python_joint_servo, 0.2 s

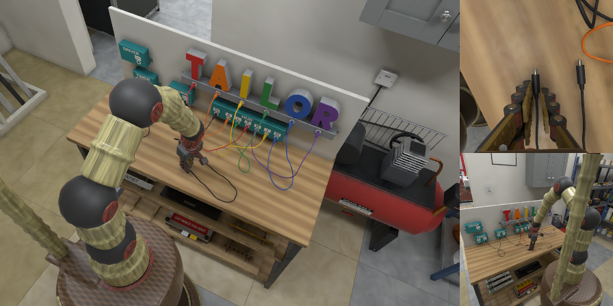R joints 1 0 49 102 15 27 -84, 482 23 22, 5 11 -99, 94 -35 0, 11. Torso joints 211. Base. Camera -144 -344 1164, 55 17 -82, 41 -91 9
arm.servo_j([0.022, 0.008, 0.854, 1.773, 0.259, 0.472, -1.470])
arm.gripper.move(0.011)
torso.move(0.211)
base.move(0.000, 0.000, 0.000)

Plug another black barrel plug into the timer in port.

arm.servo_j([0.018, -0.036, 0.824, 1.799, 0.240, 0.515, -1.445])
arm.gripper.move(0.000)
